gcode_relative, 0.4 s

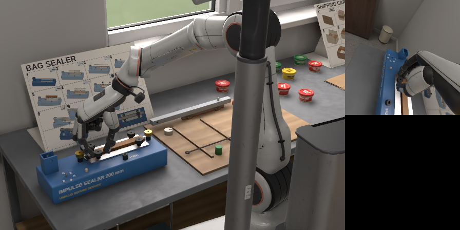R 508 273 105, 1 -1 -100, 28 96 -1, 26, tips 21 43 176, 34 90 179, 9 90 178, -14 57 94, -31 56 85. Base. Camera -729 631 887, 80 -39 -47, -43 -90 1

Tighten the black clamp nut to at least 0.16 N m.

G91 G1 X0.8 Y0.5 Z-1.7 A0.3 B0.2 C41.6 S25.6
